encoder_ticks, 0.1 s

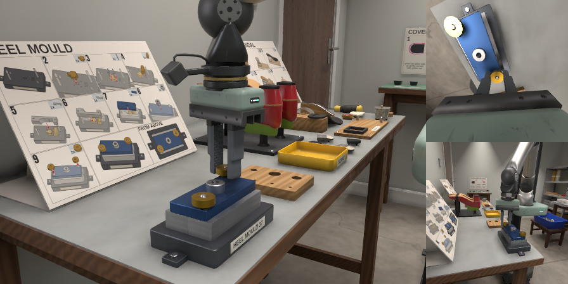R joints 29 34 -15 106 13 42 144, 426 -329 878, 1 0 -100, -26 -97 0, 27. Torso joints 498. Camera 919 -36 1060, -82 -52 -24, -54 84 -1
2378,2433,1878,3248,2195,2526,3686,27,498

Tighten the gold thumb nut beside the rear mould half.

2380,2432,1880,3248,2186,2528,3669,0,498
